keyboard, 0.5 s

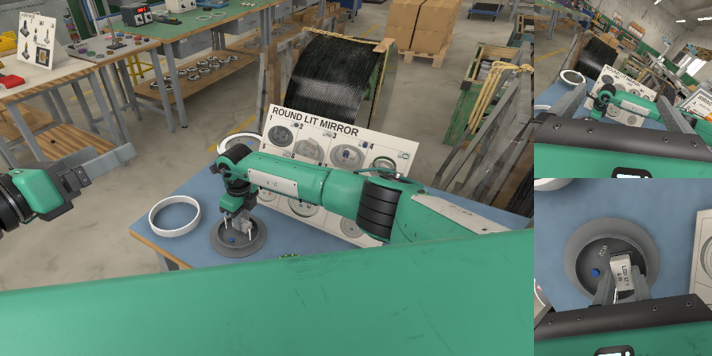R -86 651 603, -1 100 0, 54 1 84, 27. L -247 263 386, 56 7 83, 79 -35 -50, 110. Base. Camera 686, -1 63 77, 100 2 0

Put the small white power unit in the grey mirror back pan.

R> a3 s2 x26
